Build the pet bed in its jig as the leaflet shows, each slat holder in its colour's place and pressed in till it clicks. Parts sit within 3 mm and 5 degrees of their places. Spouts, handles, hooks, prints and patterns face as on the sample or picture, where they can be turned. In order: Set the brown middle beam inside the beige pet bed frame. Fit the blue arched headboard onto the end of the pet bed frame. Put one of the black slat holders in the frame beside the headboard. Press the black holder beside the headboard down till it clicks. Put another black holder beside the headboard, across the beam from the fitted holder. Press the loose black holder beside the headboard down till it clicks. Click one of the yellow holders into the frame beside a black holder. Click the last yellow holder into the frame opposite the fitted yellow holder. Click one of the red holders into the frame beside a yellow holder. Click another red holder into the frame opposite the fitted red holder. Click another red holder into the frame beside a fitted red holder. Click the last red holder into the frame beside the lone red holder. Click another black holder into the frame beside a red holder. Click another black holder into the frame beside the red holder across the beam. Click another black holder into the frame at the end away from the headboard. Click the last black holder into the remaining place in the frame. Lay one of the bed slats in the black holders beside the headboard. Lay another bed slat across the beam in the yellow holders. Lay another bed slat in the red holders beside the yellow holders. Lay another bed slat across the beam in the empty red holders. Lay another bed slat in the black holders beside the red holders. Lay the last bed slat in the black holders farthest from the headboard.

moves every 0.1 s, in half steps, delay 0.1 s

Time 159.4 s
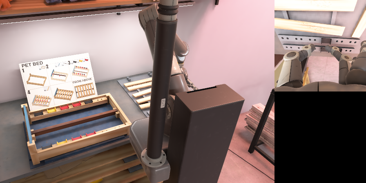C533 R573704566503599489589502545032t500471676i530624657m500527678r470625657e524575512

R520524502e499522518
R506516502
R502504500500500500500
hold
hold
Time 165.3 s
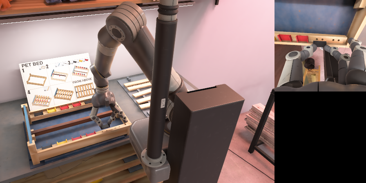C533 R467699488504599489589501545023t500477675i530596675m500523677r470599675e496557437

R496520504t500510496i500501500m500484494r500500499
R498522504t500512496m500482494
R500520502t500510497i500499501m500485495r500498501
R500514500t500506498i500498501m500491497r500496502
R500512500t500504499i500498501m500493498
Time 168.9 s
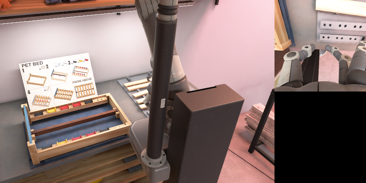C533 R536701527497600502589502545033t500471676i530622659m500527678r470624657e517552473

R595504552506500502500
R594504550506502502500
R594504550506502502500e535522555
R594504550506500502500
R592504551506500502500
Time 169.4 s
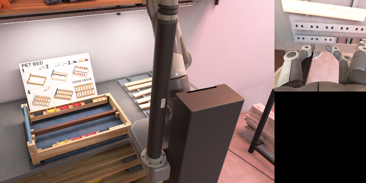C533 R566703543495600507589502545033t500471676i530622659m500527678r470624657e530558493

R582508545506500502500
R569514536506500500500
R542522523
R519524510
R504516504
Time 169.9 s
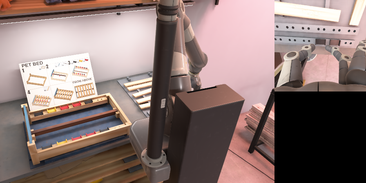C533 R583707553494599510589501545033t500471676i530622659m500527678r470624657e539564504

hold
hold
hold
hold
R498524500
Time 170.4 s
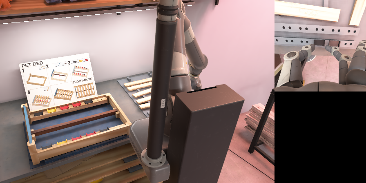C533 R584708554494599511589500545033t500471676i530622659m500527678r470624657e539564504

R498546500500502502500
R500542500
R502524500
R500510498
hold
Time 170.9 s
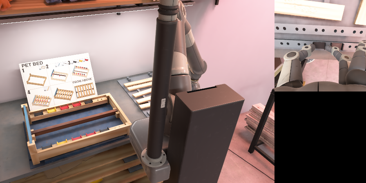C533 R584716554493599511590501544032t500471676i530622659m500527678r470624657e541569509

R500504500
Rt500503501i500502498m500496500
Rt500504501m500495500
Rm500495500
Rt500505500m500500499
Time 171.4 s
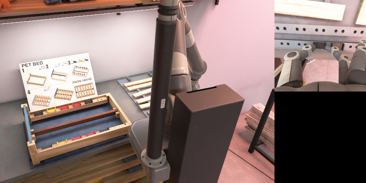C533 R583716554493599511590502544029t500473676i530621660m500526679r470624657e542569509

Rt500506499m500500499
Rt500504499m500493498r500499501
Rt500505498i500499500m500489497r500494505
R502500502i500497503r500493506
R500496500i500496504m500492498r500492506
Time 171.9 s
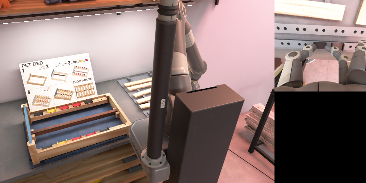C533 R583716554493599511590502544024t500476675i530620661m500523677r470623658e542568509

R500486500t500505499i500495503m500491498r500492506
R498474500i500494505r500492506
R490464501i500495504m500491497r500492505
R476460500t500505498i500498501r500492505
R446468500i500498501r500492505
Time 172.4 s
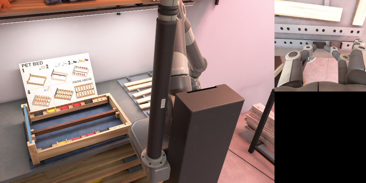C533 R583711554493599511590501544023t500476676i530611668m500522678r470610668e540565506

R418476503r500492505e445482466
R400482506i500502499r500492504
R394486505
R394488505r500495502
R394490503
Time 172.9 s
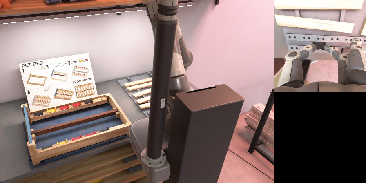C533 R560704554494599511590501544023t500475676i530605672m500522678r470598675e526560495

R392492503
R392490505
R392488505
R392488503
R392490503e447510468
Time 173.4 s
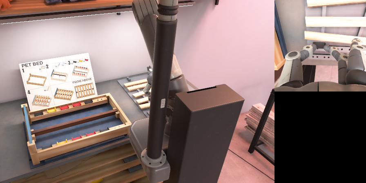C533 R530701555494599511590501544023t500475676i530607671m500522678r470596676e512559485

R392490505500498500500
R394490505
R394490505
R394490505m500493498
R392490505t500504499m500494498
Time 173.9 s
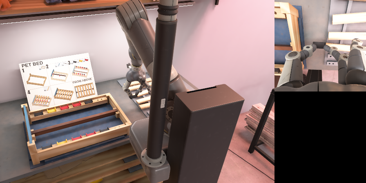C533 R497698556494599511590501544023t500475676i530607671m500522678r470596676e495563475

R392490505t500505499i500502499m500493498
R392490505t500505498m500492497
R392490503i500501499
R396492502r500499501
R408496504i500499501
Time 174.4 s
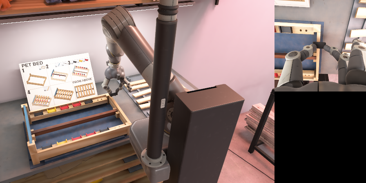C533 R470695557494599511590500544023t500475676i530608670m500522678r470596676e486569470

R426504504i500496502
R454516502t500505499i500497502m500493498e476526502
R478524502t500504499m500494498r500501499e482520505
R492516501t500503499m500495499r500503498e492510505
R500504500500500502500t500502499i500504497m500497499r500507496e500502502
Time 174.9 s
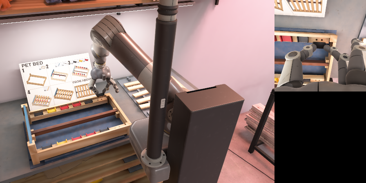C533 R453698558494599511590501545023t500475676i530605672m500522678r470595676e478577469

Ri500506496r500509495
Rr500509496
R500502502t500504499i500502498m500495498r500507497
R499512508t500506498m500492497r500499501
R497522514i500496502m500491497r500496502
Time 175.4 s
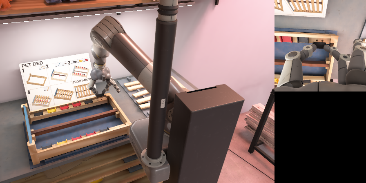C533 R452699558493599511590501545023t500475676i530610669m500522678r470607670e477578470

R497524512i500492505r500495503
R498520506i500492505m500492497r500494503
R500514500i500492504
R500512500r500496502
R500516500i500496502r500496502
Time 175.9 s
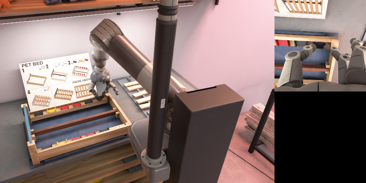C533 R452704560493599510589501545023t500475676i530600674m500522678r470599674e476581473

R500520500i500496502
R502524500m500491497r500497501
R500528500t500508498m500489497
R500524500t500510497m500487496
Rt500510497m500484495
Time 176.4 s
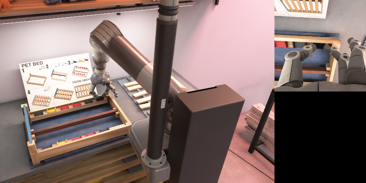C533 R452707560493599511589502545023t500475675i530595676m500522677r470595676e475582474

Rt500511497m500482494
R500518502t500513496m500480493
Rm500481493
R500506502t500509497i500507496m500486495r500508496
R500494500t500501500i500517491m500497499r500517491
R500476500500500498500t500496501i500522486m500504501r500522487
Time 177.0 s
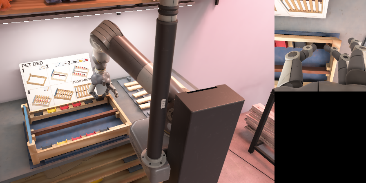C533 R452707560493599510589502545023t500475675i530603672m500522677r470603672e476582474

R504462500t500495501i500520486m500506501r500519487
R518464499i500513490m500506501r500514489
R536474501498500500500t500498500i500508494
R564484503496500498500m500501500
R588494501496500498500
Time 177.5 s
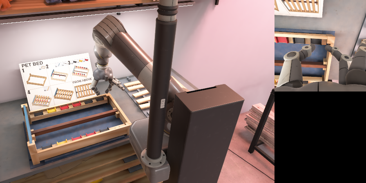C533 R457699560493599510589502545033t500471676i530624658m500527678r470624658e479577472

R602500500496500498500
R608502501494500497500i500502498e532480521
R608502501494500497500
R606504501496500496500
R610502501496500496500i500503497
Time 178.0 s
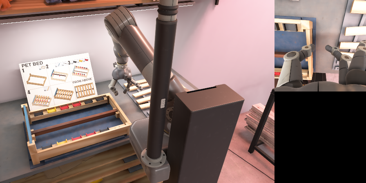C533 R486700560495600505589502545033t500471676i530623659m500527678r470624657e489570478

R610504499494500497500
R608504501494500497500
R608504501496500496500
R608502501496502496500
R608502501496502496500
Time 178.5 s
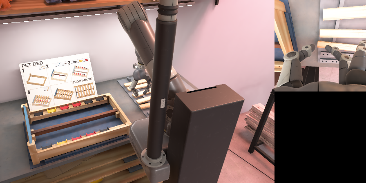C533 R517701560498600501589502545033t500471676i530623659m500527678r470624657e500567486

R608504501496500496500e531504536
R608504501494500497500
R606504501
R608504501496500496500
R610502499496500496500
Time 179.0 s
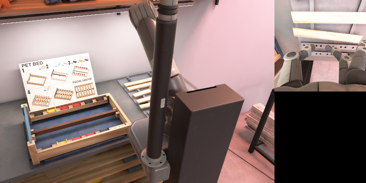C533 R547701561500600497590502545033t500471676i530623659m500527678r470624657e511567497

R608502501496500496500
R608502501496500496500
R608504501496500496500
R608504501496500496500
R604506502496500496500
